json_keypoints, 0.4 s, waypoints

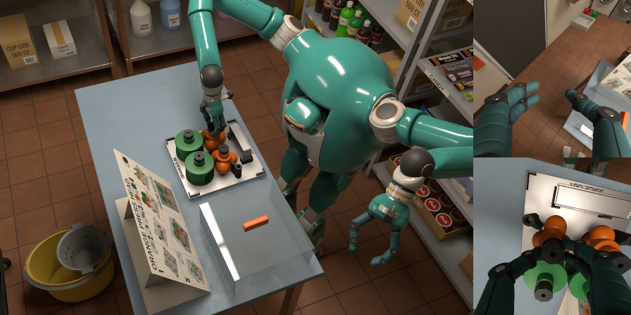R 359 -207 120, 0 -1 -100, -1 100 -1, 26, tips 0 -21 145, 12 21 146, -12 22 146. L 424 503 380, 65 20 -74, 31 -95 1, 39, tips 0 29 146, 12 -27 147, -12 -27 147. Base. Camera 984 696 1376, -39 -47 -79, -80 60 3
{"right": {"points": [358.8, -205.9, 239.7, 358.7, -230.1, 119.9, 358.4, -184.1, 119.5], "thumb": [0.0, -21.5, 145.3], "index": [11.5, 21.2, 146.0], "middle": [-11.5, 22.1, 146.4]}, "left": {"points": [346.6, 478.3, 468.4, 433.4, 474.5, 380.4, 414.9, 530.9, 379.8], "thumb": [0.0, 29.0, 145.6], "index": [11.5, -27.4, 146.8], "middle": [-11.5, -27.4, 146.8]}, "base": [0.0, 0.0, 0.000]}

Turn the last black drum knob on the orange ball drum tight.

{"right": {"points": [359.1, -204.6, 239.7, 358.2, -221.4, 119.9, 359.3, -190.4, 119.6], "thumb": [0.0, -10.6, 141.6], "index": [11.5, 12.8, 143.8], "middle": [-11.5, 14.0, 143.9]}, "left": {"points": [347.0, 478.4, 468.0, 433.7, 474.3, 379.9, 415.1, 531.2, 379.2], "thumb": [0.0, 29.4, 145.9], "index": [11.5, -27.8, 146.8], "middle": [-11.5, -27.8, 146.8]}}
